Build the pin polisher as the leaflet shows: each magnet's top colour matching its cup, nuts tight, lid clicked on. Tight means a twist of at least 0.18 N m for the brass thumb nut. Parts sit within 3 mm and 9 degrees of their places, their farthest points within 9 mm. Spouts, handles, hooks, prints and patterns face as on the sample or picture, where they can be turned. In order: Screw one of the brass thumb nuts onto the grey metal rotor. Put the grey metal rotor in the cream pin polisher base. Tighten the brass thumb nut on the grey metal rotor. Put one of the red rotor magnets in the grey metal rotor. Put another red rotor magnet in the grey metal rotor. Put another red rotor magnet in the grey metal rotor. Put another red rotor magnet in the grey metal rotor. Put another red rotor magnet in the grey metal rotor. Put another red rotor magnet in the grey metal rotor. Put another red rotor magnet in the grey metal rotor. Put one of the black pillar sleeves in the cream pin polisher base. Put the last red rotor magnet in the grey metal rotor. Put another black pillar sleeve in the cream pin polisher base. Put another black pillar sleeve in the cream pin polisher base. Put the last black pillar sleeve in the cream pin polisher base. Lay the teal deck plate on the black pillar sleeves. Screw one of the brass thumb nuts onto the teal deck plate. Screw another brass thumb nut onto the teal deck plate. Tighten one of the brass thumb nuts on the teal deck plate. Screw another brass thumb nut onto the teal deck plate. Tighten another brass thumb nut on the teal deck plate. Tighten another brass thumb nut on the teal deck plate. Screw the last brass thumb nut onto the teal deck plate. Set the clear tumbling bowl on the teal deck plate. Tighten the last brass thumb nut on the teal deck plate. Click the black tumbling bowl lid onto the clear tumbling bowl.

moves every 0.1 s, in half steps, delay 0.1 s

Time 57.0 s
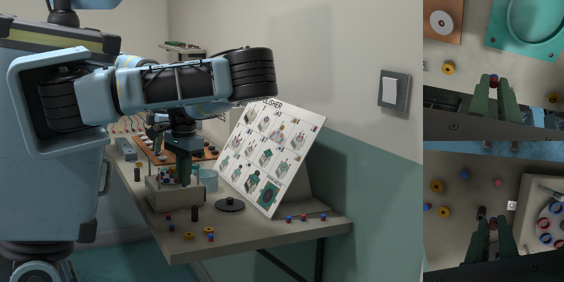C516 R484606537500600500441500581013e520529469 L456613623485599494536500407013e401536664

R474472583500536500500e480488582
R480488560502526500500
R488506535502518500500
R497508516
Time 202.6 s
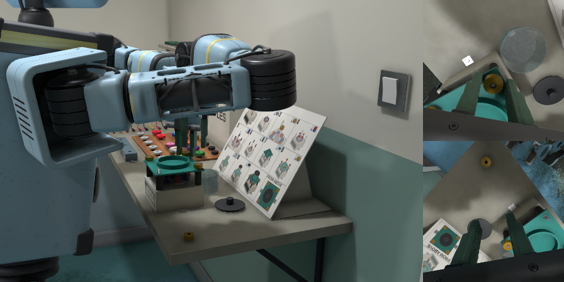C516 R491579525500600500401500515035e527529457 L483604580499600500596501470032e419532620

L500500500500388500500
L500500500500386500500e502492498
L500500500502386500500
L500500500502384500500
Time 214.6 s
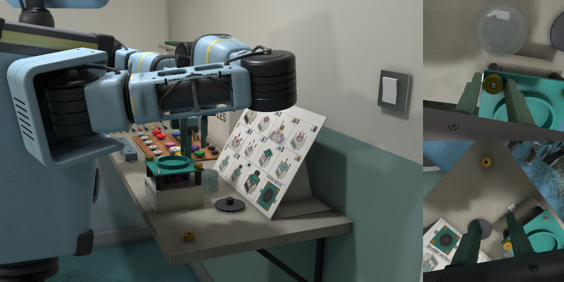C516 R491579525500600500401500515035e527529457 L483605580498600500537500407032e420534620

L500500500500388498500
L502500500500388498500
L500502500500388500500e502494498
L500500500502388500500
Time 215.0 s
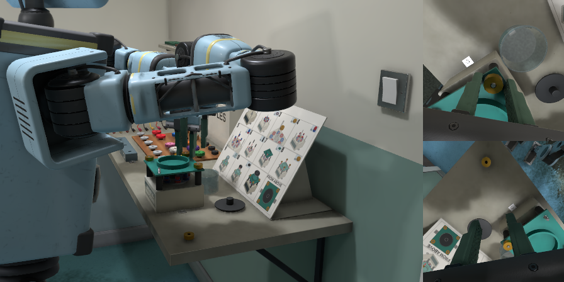C516 R491579525500600500401500515035e527529457 L483605580499600500594501466032e419533620

L500498500502388500500
L500500500500388500500e500492498
L500500502500388500500
L500498500500396500500
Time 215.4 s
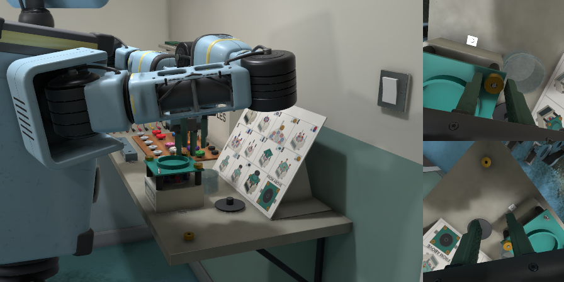C516 R491579525500600500401500515035e527529457 L483605580498600500588501548032e420531619

L500502500500434500500
L500500500
hold
L500500500500500500500
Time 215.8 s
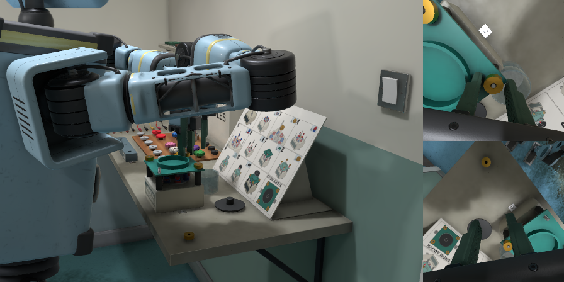C516 R491579525500600500401500515035e527529457 L483605580499600500554501584032e420531619

hold
L500500500500506500485
L500500500500540500500e502496498
L500500500500574500500
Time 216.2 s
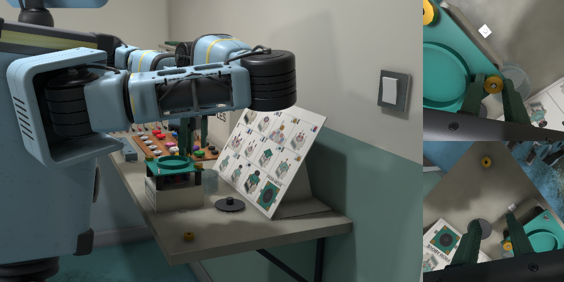C516 R491579525500600500401500515035e527529457 L483604580499600500558501581025e420531619

L500500500500588500500
L500500500500592500500e500504500
L500500500500592500504
L500500500500592502500
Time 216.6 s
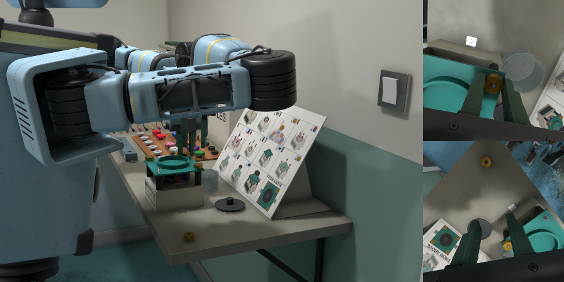C516 R491579525500600500401500515035e527529457 L483604580499600500596501528024e420532619

L500500500500592502500e500502500
L500500500500588502500
L500500500500568502500
L500500500500548502500
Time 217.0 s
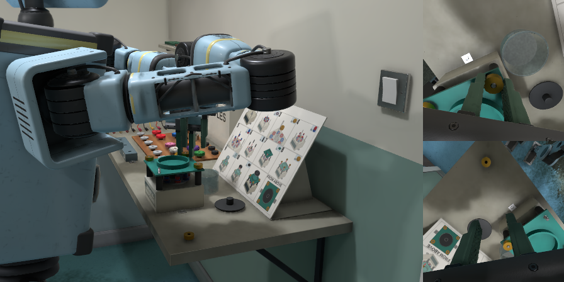C516 R491579525500600500401500515035e527529457 L483604580499600500593501464024e419533620

L500500500500540502500
L500500500500492500500
hold
hold
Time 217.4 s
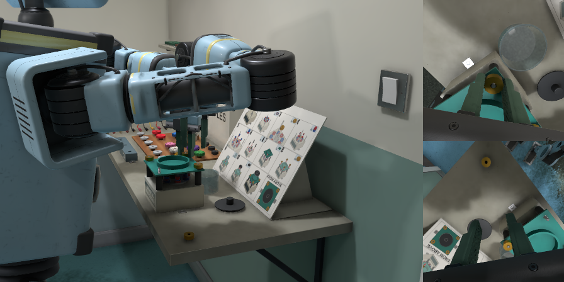C516 R491579525500600500401500515035e527529457 L483604580499600500589501455024e419534620

hold
hold
L500500500500510500500
L500500500500520500500
L500500500500518500500
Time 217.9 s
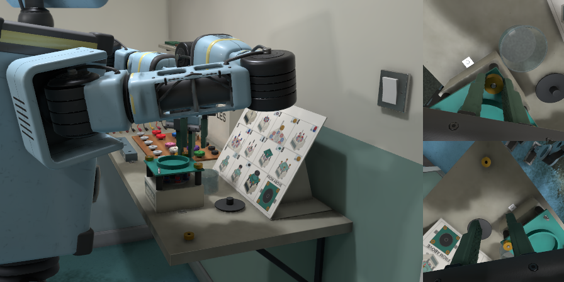C516 R491579525500600500401500515035e527529457 L483604580499600500589501455024e419534620

hold
hold
R498518489500500500507 L500500500500504500511
R497542479
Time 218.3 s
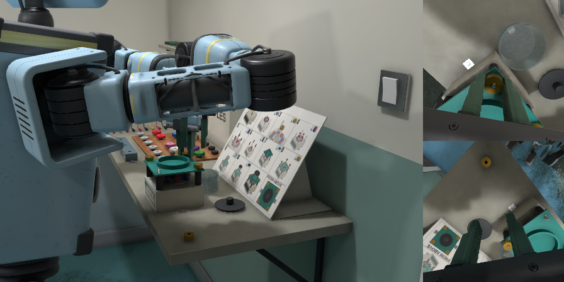C516 R491579525500600500401500515035e527529457 L483604580499600500586501449024e419534620

R496570465 L500498500500504500500
R493592454 L500496500
R492606448 L500478500
R491610446500502500500e497554455 L500460500500500500500e498472500
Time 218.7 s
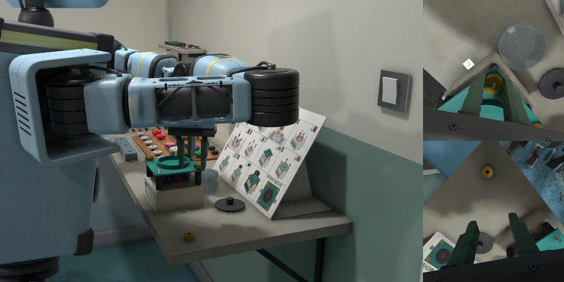C516 R490594518500600500401500515042e528537451 L483604580499600500586501449031e419534620

R490606448e495550457 L500450498500482500500
R491598454e492550462 L504448501500460500500
R495576469e492540474 L512460504500438500500
R497552483e496526487 L521478508498422500540
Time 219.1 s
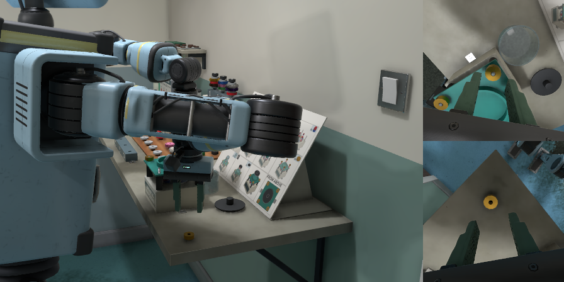C516 R489617507500600500401500516042e527549442 L484594580499600500592501461035e418527620

R499526494 L535490512498416500540
L544496515500414500540
L544498513500414500540e526496478
R500500500 L538504512500416500538e522496479
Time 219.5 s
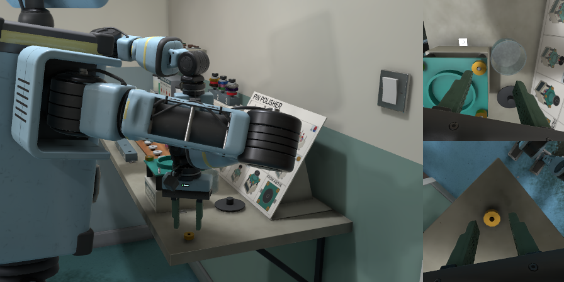C516 R488624505500600500401500516042e526552440 L491591583499600500598501522065e422526617

L534508514500416500500e521500481
L535512512500414500500e521506481
L535518512500414498500e521510481
L533522512500414498500e521510481
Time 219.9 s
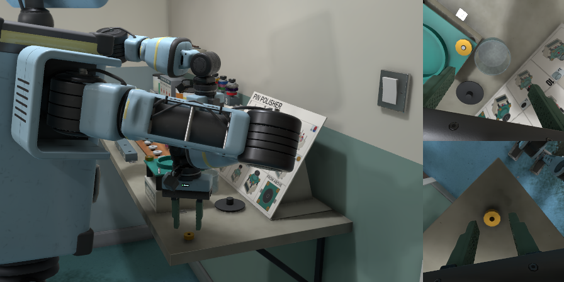C516 R488624505500600500401500516042e526552440 L499593585499600500565501576103e427526612

L531526511500414500500e522512479
L529532511500414500500e524518480
L525530508500414498500e519516483
L513534504500420500500e512516488
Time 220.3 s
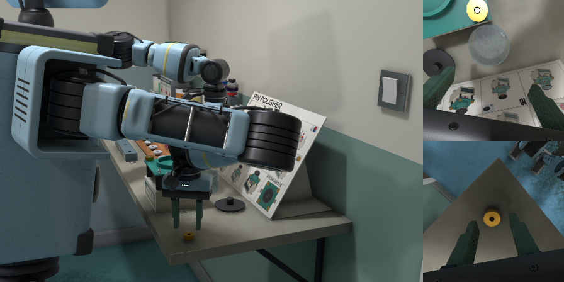C516 R488624505500600500401500516042e526552440 L505598588500600500505500600103e432529608

L485548493500448500500e495514507
L456562483500476498500
L452554484
L464532488
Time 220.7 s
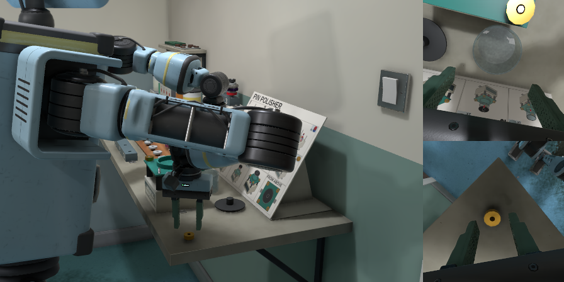C516 R488624505500600500401500516042e526552440 L503609586500600500464500593103e432533609

L481516491
hold
hold
hold
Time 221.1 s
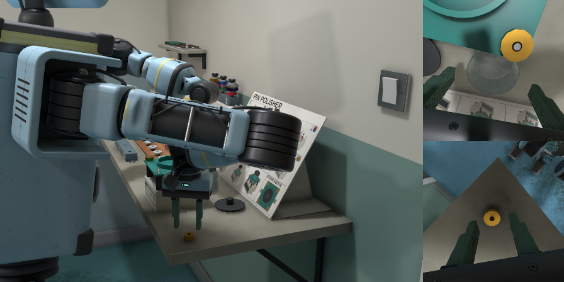C516 R488624505500600500401500516042e526552440 L498613584500600500464500593103e429534612

R502516500 L498514500
R504530501 L498530500
R504532501 L498542498500500502500
R502524502 L500542500
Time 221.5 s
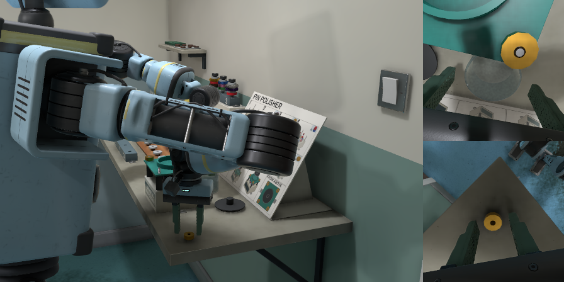C516 R489628505500600499401500516042e526554440 L497618584500600500464500593103e429536611

R500514500 L500536500
L500524500e503508494
L500512500
hold
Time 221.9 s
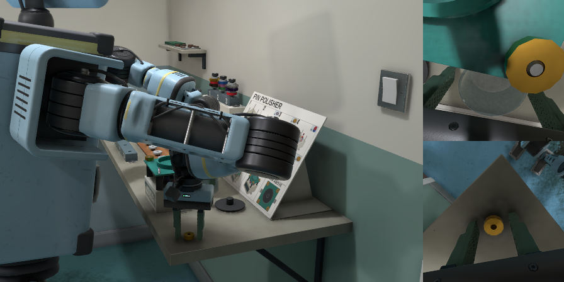C516 R489631506500600500401500516042e526556440 L497624584500600500464500593103e431540610

hold
R500500500500500500475
hold
L500500500
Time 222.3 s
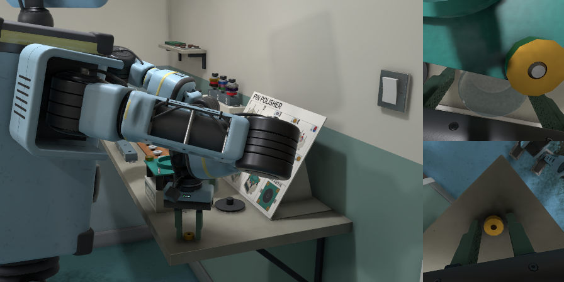C516 R489631505500600500401500516028e525556440 L497625584500600500464500593103e431540610

hold
L500500500500500500475
hold
R500500500500500500504
hold
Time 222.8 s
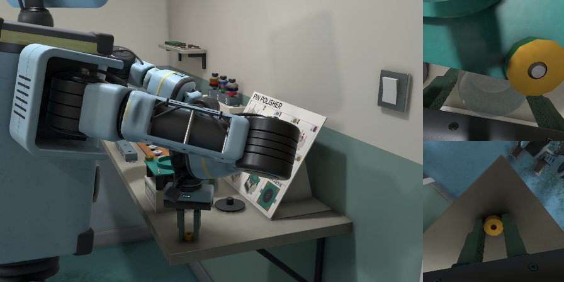C516 R489631505500600500401500516025e525556440 L497625584500600500464500593087e431540610

hold
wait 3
R500482502 L500480500
R497464504 L504454501
R491442517500492500500 L525428508
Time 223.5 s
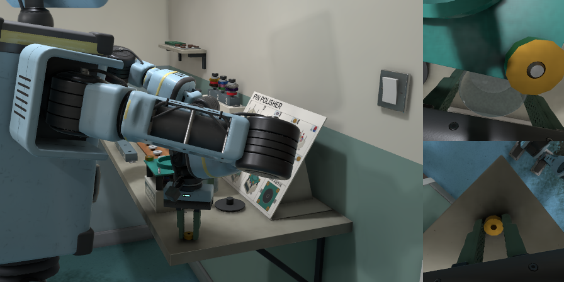C516 R489629506500600500401500516025e526555440 L497623584499600500464500593081e430539610

R483428532500482500500 L544416515
R476420549500474500500 L552404519e521460473
R468420560500468500500 L547396520e521454471
R463424567500466500500 L529386511e510448479
